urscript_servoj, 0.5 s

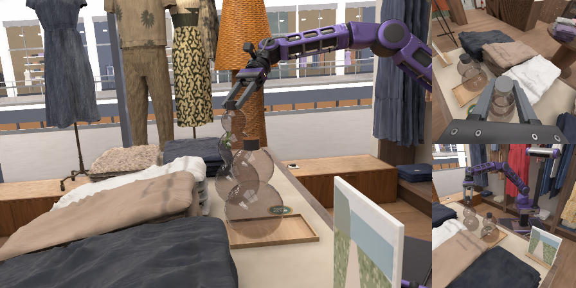R joints -14 41 25 60 -144 -56 -74, 559 478 289, -1 82 -58, 100 0 -1, 37. Torso joints 74. Camera -57 1247 401, 65 -73 -22, -75 -65 -6
servoj([-0.2515, 0.7196, 0.4380, 1.0436, -2.5074, -0.9857, -1.2921])
rq_move(136)
set_torso([0.074])

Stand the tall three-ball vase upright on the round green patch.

servoj([-0.2710, 0.7077, 0.4177, 0.9694, -2.5190, -1.0458, -1.2359])
rq_move(167)
